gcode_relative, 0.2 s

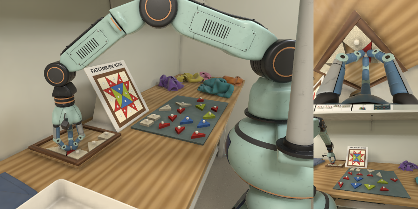R 571 276 39, 0 0 -100, 96 26 0, 8, tips 0 -12 146, 10 6 146, -10 6 146. Base. Camera 16 740 419, 42 -85 -33, -90 -44 1

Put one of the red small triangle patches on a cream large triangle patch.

G91 G1 X0.2 Y0.1 Z-1.5 A0.0 B0.0 C0.0 S5.3
M100 (thumb) 0.0 -5.2 1.3
M100 (index) 5.8 4.1 3.0
M100 (middle) -6.1 4.2 2.9
